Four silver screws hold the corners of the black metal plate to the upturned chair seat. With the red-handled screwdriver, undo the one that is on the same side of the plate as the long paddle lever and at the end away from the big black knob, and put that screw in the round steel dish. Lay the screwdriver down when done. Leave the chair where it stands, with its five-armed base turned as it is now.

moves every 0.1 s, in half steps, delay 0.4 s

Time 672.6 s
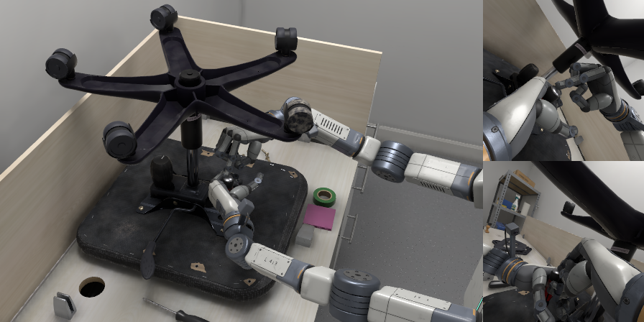C539 R499699481456569443432433470000t521544580i517548625m506544574r490540566l478539560e595702501 L506707495542495591590510459022t515500624i520462568m506463567r490461606l474447607e557697400

R500506502 L500500502
hold
L500500502500500498500
hold
L500500500
R500504500
Ri500498499
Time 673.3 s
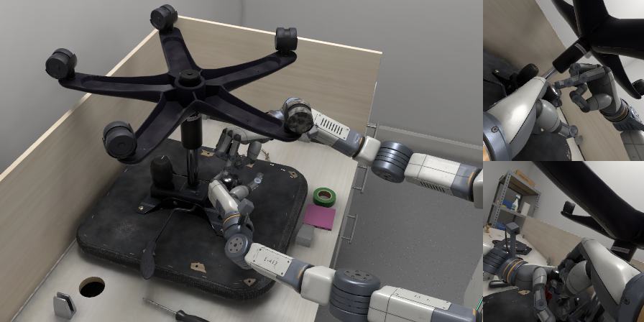C539 R499699481456569443433433470000t521544580i517549625m506544574r490540566l478539560e595702501 L506707495542495591590510458023t515500624i521461567m505462566r490461606l474447607e557697400

hold
hold
Ri499500500
Ri500501500
L498500501500498498500
Ri500499500 L495502503500490498500
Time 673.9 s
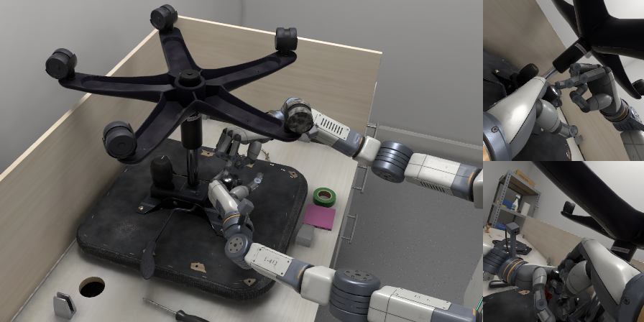C539 R499699481456569443433433470000t521544580i517548624m506544574r490540566l478539560e595702501 L506707495542495590590510458023t515500624i521461567m505462566r490461606l474447607e557697400

L495502503500484500500
L493502504500480500500
Ri500497499 L492500506502478499500
L491500504502476499500e495514478
L491500504500476500500
L491500504500476500500e500532490
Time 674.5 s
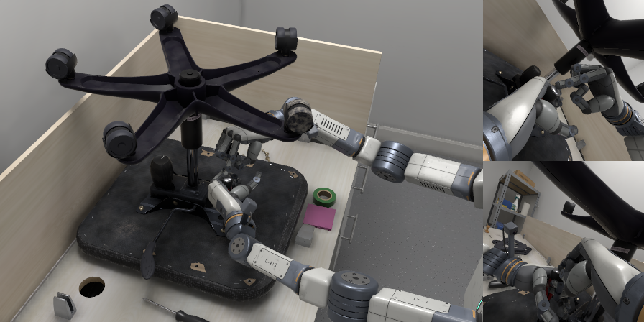C539 R499699481456569443433433470000t521544580i517549625m506544574r490540566l478539560e595702501 L505707495536495593593510464023t515500624i521461566m505462566r490461606l474447607e555696397

Ri500497499 L491500504500476500500e506534493
L489500503500474500500e508528502
R500506502 L489500503502472500500e510524509
Ri500497499 L487500503500468500500
L485500503500464500500
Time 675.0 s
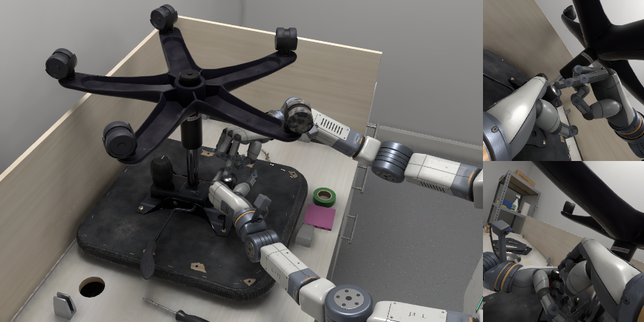C539 R499699481456569443433433470000t521544580i517549625m506544574r490540566l478539560e595702501 L502707496514495599599509487023t515500624i521461566m505462566r490461606l474447607e554702391

L483500502500460500500
Ri500497499 L484502500500458500500
R498506500 L484502498499458498500
Ri500497499 L483502496500458498500
L483502496500460500500
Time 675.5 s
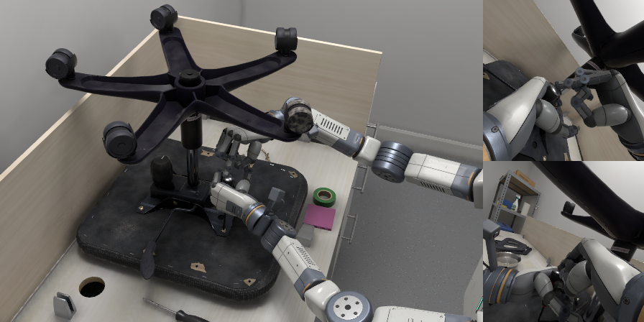C539 R499699481456569443433433470000t521544580i517548625m506544574r490540566l478539560e595702501 L498707497489494599599510511023t515500624i521461566m505462566r490461606l474447607e556705394

L484502496500462500500
L487502495500466500500
L493502496502476500500
R498506500 L497500497502486500500
hold
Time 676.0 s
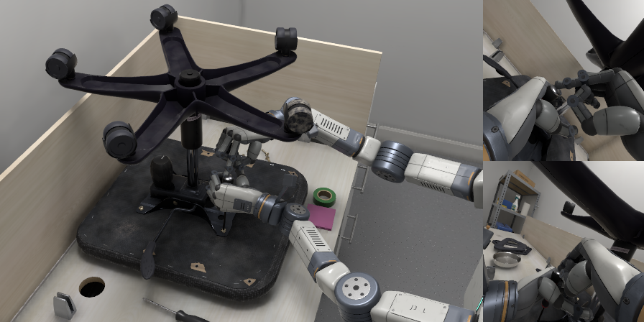C539 R499699481456569443433433470000t521544580i517548624m506544574r490540566l478539560e595702501 L492707496451495587587509549023t515500624i521461566m505462566r490461606l474447607e565705409

hold
Li500502503m500502504
Ri500499499 Lt500501500m500500506
Li500502503m500499507
Lt500499501i500501504m500500506
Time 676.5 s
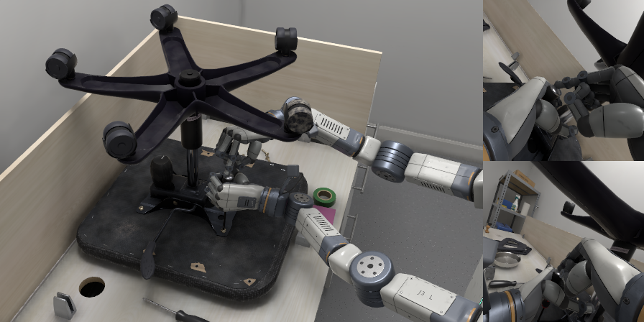C539 R499698481456569443433433470000t521544580i517547624m506544574r490540566l478539560e595702501 L490707495439496579578509561023t515500624i521461566m505462566r490461606l474447607e570704415

Lt500499500i500502503m500503502
R499506498i500499499 Li499502503
Li499502502m501502499
Lt500501500m501500500
R500506500i499502500
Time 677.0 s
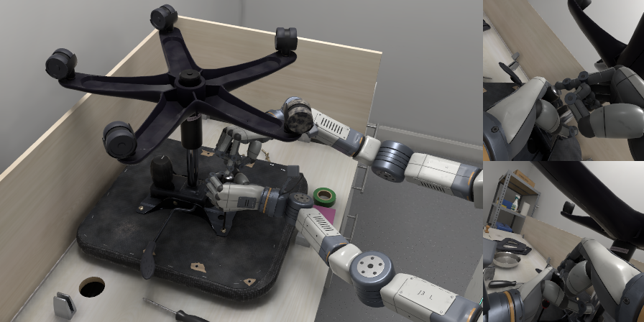C539 R499698482456569443433433470000t521544580i518546624m506544574r490540566l478539560e595702501 L490707494439495579578509561023t515501624i521464570m505462573r490461606l474447607e570704415

Ri499503501 Lt499500500
Lt500499500
hold
Ri499503500 L500502502500502500500
L505500505500516500500
Ri499503500 L511498507500532500500e450506434
Ri499504501 L517498506502548500500e445502414
Ri499505501 L525498506501566502500e448498409
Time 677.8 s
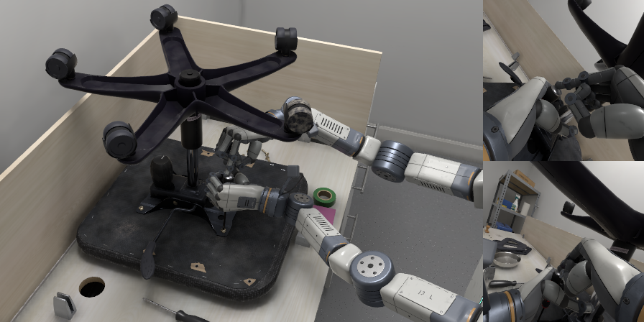C539 R499698482456569443432433470000t521544580i517547624m506544574r490540566l478539560e595702501 L490707494439495579578509562019t515500624i520466574m506465574r490461606l474447607e570704416

Ri499505501 L526498504500566502500
Ri499505501 L520500501500550500500
Ri499505501 L516500500500538500500
L513502499500532500500e492496484
L507502498498522500500e494494490
